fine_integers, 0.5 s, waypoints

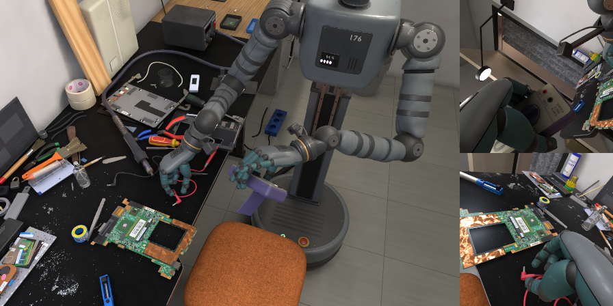R 461 -351 45, 26 14 -95, 58 -81 4, 8, tips 15 30 125, 16 63 125, 6 43 75, -10 40 67, -21 39 60. L 487 -139 199, 65 -38 -66, -30 67 -67, 57, tips 20 -8 126, 23 -86 128, 3 -72 130, -13 -75 122, -38 -123 85. Camera 1020 -11 907, -64 -21 -74, -32 95 1
46056,-35123,4473,-29105,-9419,-4591,838,1462,2981,12482,1552,6289,12519,631,4349,7459,-989,4031,6662,-2146,3910,6007,48687,-13932,19880,-7216,23382,-8083,5666,1992,-752,12612,2317,-8591,12842,312,-7244,12999,-1251,-7488,12227,-3807,-12332,8452

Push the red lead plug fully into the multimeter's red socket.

46117,-34979,1861,-29207,-8500,-3020,864,1431,2992,12485,1533,6339,12526,673,4339,7419,-991,4030,6686,-2103,3838,5945,48644,-13940,19933,-7204,23378,-8075,4190,2045,-3298,12435,2260,-7588,12885,382,-6392,12821,-1222,-7161,12178,-3800,-12336,8446
